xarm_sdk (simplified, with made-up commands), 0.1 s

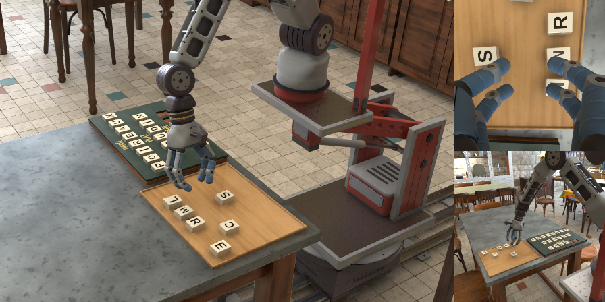R 826 255 73, -1 34 -94, 100 6 1, 42, tips 18 -29 147, 18 29 147, -18 29 146, -18 -29 147. Base. Camera 1491 1342 936, -49 -70 -52, -83 55 4
arm.set_servo_cartesian([826.3, 255.0, 73.1, 179.6, -20.1, 93.4])
arm.set_gripper_position(285)
arm.move_thumb(18.4, -29.3, 147.0)
arm.move_index(18.4, 29.0, 146.9)
arm.move_middle(-18.4, 28.9, 146.3)
arm.move_ring(-18.4, -29.2, 146.9)
base.move(0.0, 0.0, 0.0)

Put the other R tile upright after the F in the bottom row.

arm.set_servo_cartesian([850.7, 308.4, 72.6, 179.6, -20.2, 93.8])
arm.move_thumb(18.4, -28.9, 147.0)
arm.move_index(18.4, 28.6, 146.8)
arm.move_middle(-18.4, 28.5, 146.3)
arm.move_ring(-18.4, -29.1, 147.0)
base.move(-0.1, 0.0, 0.0)
